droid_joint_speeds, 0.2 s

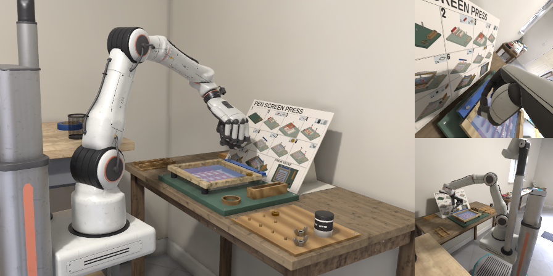R joints -18 16 95 -67 94 80, 609 31 97, 0 -2 -100, 18 -98 2, 0, tips 25 57 155, 27 75 157, 9 61 100, -14 57 90, -30 56 81. Torso joints 351. Base. Camera -494 -1095 455, 64 74 -20, 76 -65 3

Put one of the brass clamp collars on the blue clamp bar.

[-0.01, -0.02, -0.03, -0.05, 0.08, -0.06, 1.00, 0.000, 0.000, 0.000, 0.000, 0.000, 0.000, 0.001, -0.001, -0.005, 0.000, 0.005, -0.005, 0.000, 0.000, 0.000, 0.000, 0.000, 0.000, 0.00]
